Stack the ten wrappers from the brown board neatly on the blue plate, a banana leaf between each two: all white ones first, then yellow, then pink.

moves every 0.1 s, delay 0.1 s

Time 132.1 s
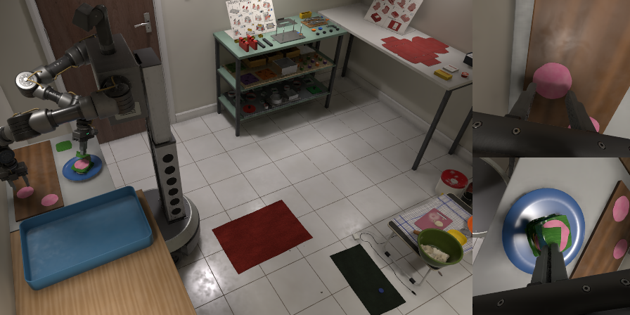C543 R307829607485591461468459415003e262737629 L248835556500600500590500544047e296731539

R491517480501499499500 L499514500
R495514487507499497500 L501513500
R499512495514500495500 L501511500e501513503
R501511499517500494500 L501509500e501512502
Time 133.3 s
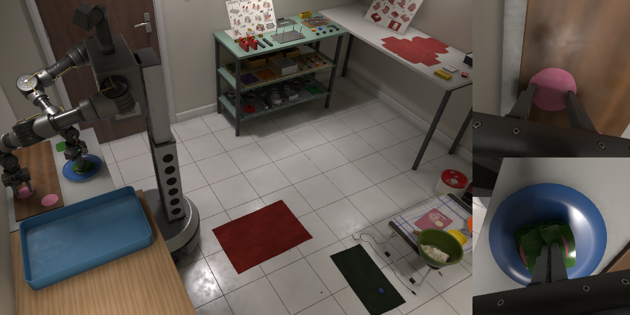C543 R304841600500600500465500406003e261743632 L248844556500600500590500544047e297740542

R500502501500500500525 L501501500500500500490
R500503501 L501501499500500500490
L501501499500500500490
L500502500500500500490
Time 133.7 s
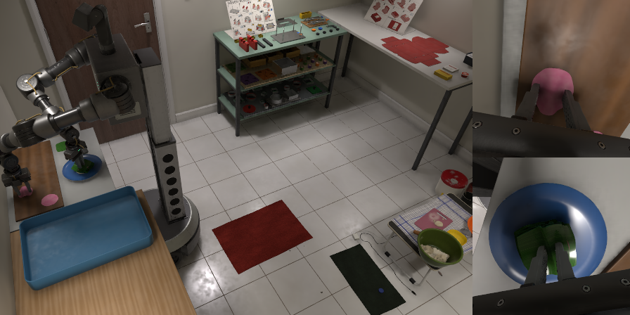C543 R304841600500600500465500406022e261743631 L248844556500600500590500544038e297740542

L500502500500500500490
L500501500500500500490
R499503501 L500501499500500500490
L500502499500500500490
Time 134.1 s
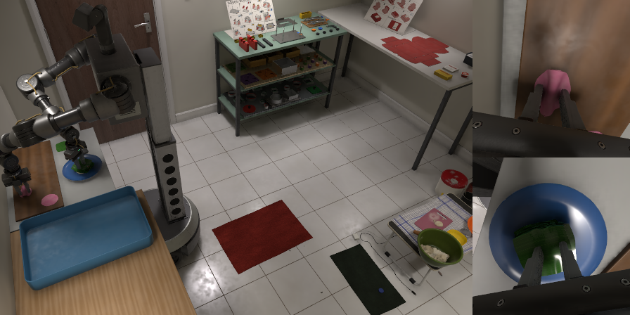C543 R304841600500600500465500406027e261743631 L248844556500600500590500544028e297740542

L500501500500500500490
L500501500500500500491
L500502500500500500493
hold
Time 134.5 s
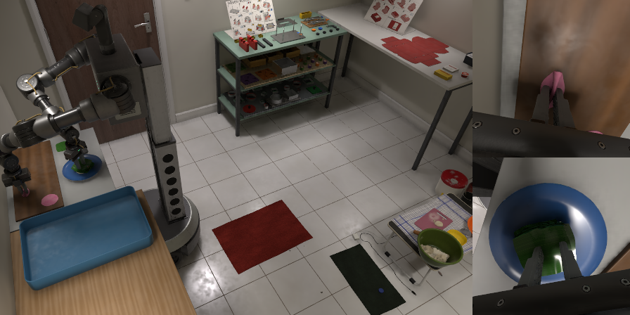C543 R304841600500600500465500406027e261743632 L248844556500600500590500544005e297740541

L500501500500500499495
hold
R498498502 L500495501500500500500
R497490504e496490501 L502485502
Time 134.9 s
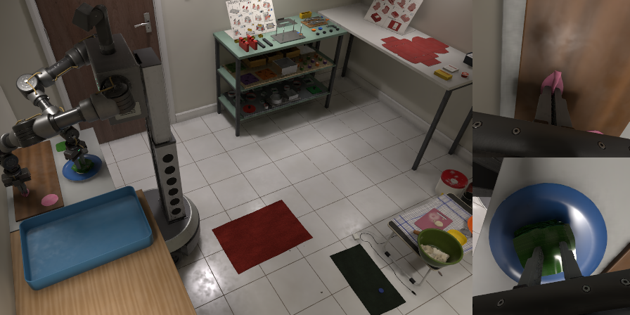C543 R304841600500600500465500406027e261743632 L248844556500600500590500544003e297740542

R491484510499503500500e489485508 L507475506500503500500
R484482517499508500500e482484517 L516469513500508500500
R478486524500512500500 L524469520500512500500
R475491528500513500500 L531474525500513500500
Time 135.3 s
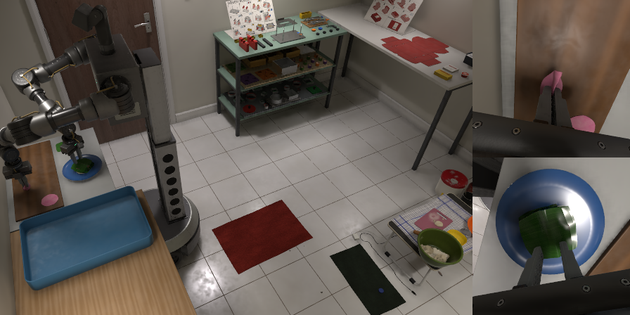C543 R299834605500600500458500409028e256737635 L253833560499600500593501537003e298732536

R472496530500513500500 L535481529500513499500
R472499531500512500500 L537487531500512499500e501486497
R472501531501512500500 L538492532500512499500e499489502
R472503530501513500500 L539494532500513499500
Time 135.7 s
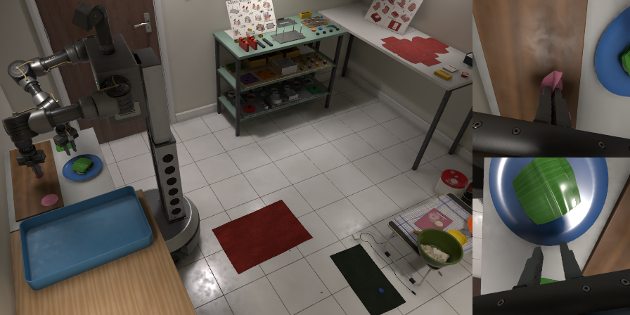C543 R287833618500600500442500419028e247735650 L268826572499600500598501519003e300724532

R472504530500513500500 L540497532500513499500
R472505530500512500500 L539499531500512500500
R472505530500512500500 L538500532501512500500
R473505530500513500500e490498541 L539501532501513499500e492504521
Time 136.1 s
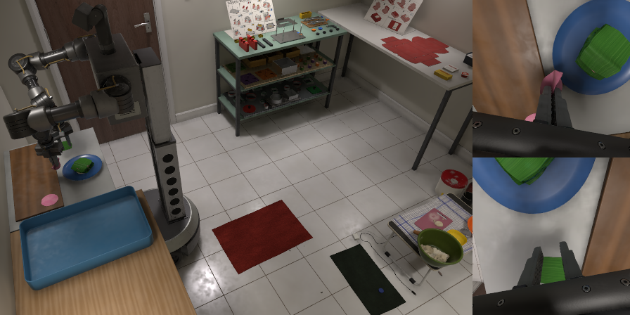C543 R276834631500600500428500431028e240735667 L284825585499600500600501501003e298723535

R474505529500513500500e493497538 L538503531500513499500
R475505527500512500500 L535503528500513500500
R479505522500512500500 L529503523500513500500
R484504516500513501500 L522503518500512499500
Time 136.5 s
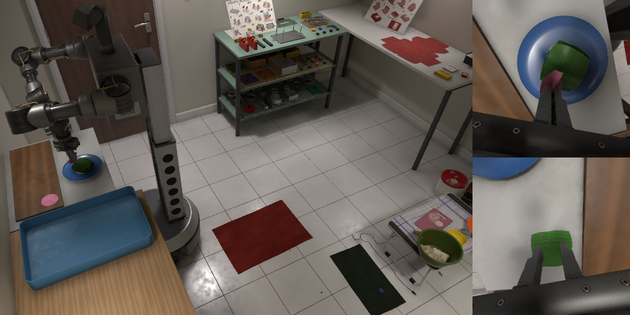C543 R264837644501600500415500447028e236735688 L301826599499600500598501479003e294726546

R491502509500509501500 L513502510500509499500
R497500503500504500500 L505501503
hold
hold
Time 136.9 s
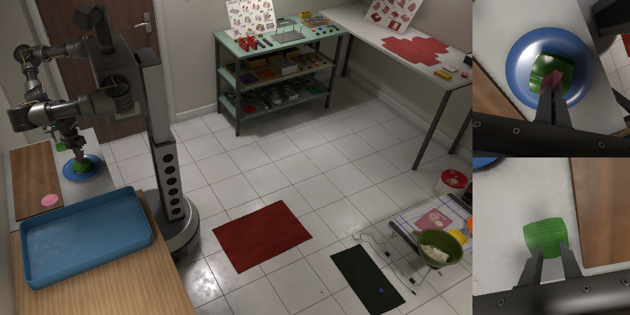C543 R261837646500600499411500455028e236735691 L304826602500600500596500472003e293728550

R500501500 L500501500
R500508501500501500500 L500510500
R500515501 L500520500
R500517500500501500500 L500524500
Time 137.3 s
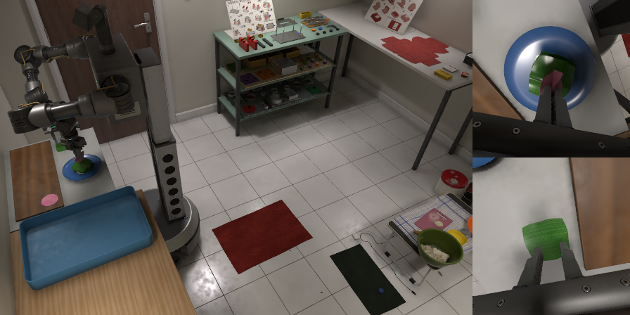C543 R262839646500600500410500456028e237736691 L305829601500600500596500472003e293729550

R500516499500501500500 L500522500
R500513499 L500518500
R501510500 L500514500500500501510
R500507501 L500510500500500501508
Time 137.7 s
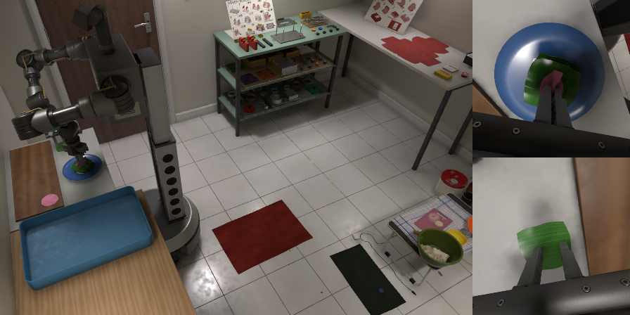C543 R261846646500600500410500457028e238742691 L304839601500600500596500472003e294738550

R500505500 L501508500
hold
hold
hold
